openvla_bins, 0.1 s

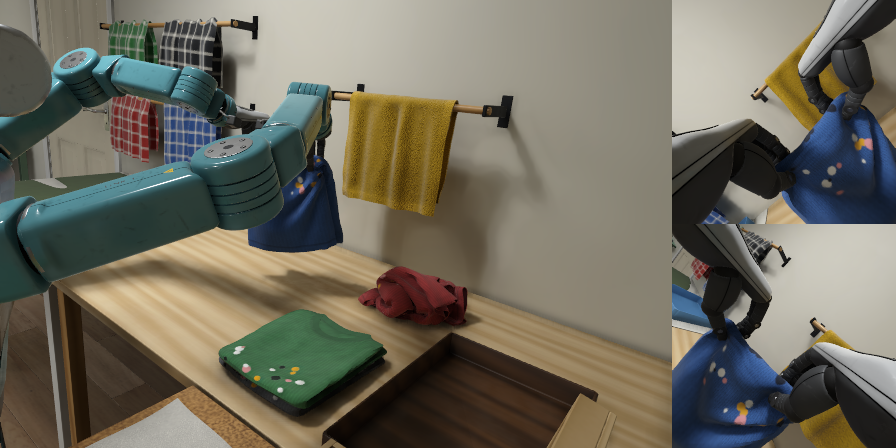R -48 -126 983, -2 75 66, 15 -66 74, 4, tips 20 40 122, 21 60 125, 5 58 124. L -158 -148 1024, 17 79 59, -55 57 -60, 4, tips 12 -39 123, 22 -58 125, 4 -58 126. Base. Camera 462, 8 -96 -28

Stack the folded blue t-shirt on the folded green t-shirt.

128 128 128 128 128 128 0 128 128 128 128 128 128 128 128 128 128 128 128 128 128 128 0 128 128 128 128 128 128 128 128 128 124 122 117
